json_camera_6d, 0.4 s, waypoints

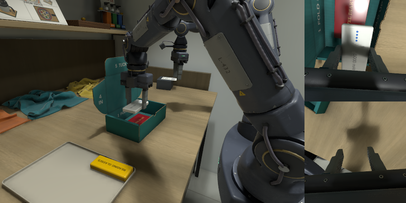R 127 -130 842, -4 93 36, -20 -36 91, 50. L -61 10 632, -4 93 36, 91 18 -37, 55. Base. Camera 363, 4 -93 -36
{"right": {"position": [0.127, -0.130, 0.842], "rotation": [-0.978, 0.034, -0.207, -0.205, -0.363, 0.909], "gripper": 0.050}, "left": {"position": [-0.061, 0.010, 0.632], "rotation": [0.409, -0.313, 0.857, 0.912, 0.179, -0.370], "gripper": 0.055}, "base": [0.000, 0.000, 0.000]}

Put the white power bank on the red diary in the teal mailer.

{"right": {"position": [0.127, -0.130, 0.843], "rotation": [-0.978, 0.034, -0.207, -0.205, -0.363, 0.909], "gripper": 0.049}, "left": {"position": [-0.053, -0.011, 0.690], "rotation": [0.471, -0.298, 0.830, 0.881, 0.209, -0.425], "gripper": 0.046}, "base": [0.000, 0.000, 0.000]}
